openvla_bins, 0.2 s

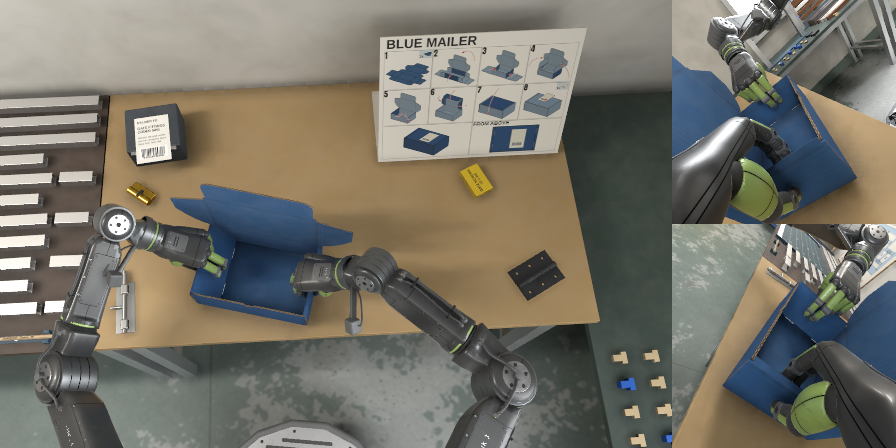R -51 139 1269, -7 32 94, -98 -20 -1, 4, tips 15 37 123, 23 56 125, 6 56 125, -10 44 55, -22 41 50. L -267 93 1277, 24 38 89, -95 -8 29, 28, tips 15 -25 124, 23 -68 125, 7 -68 124, -10 -42 54, -22 -41 53. Base. Camera 1290, 0 -35 -94

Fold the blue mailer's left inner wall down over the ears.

128 128 128 128 128 128 0 128 128 128 128 128 128 128 128 128 128 128 128 128 128 128 128 128 128 128 128 128 37 128 130 129 128 126 129 127 127 129 128 129 130 128 130 132 128 128 128
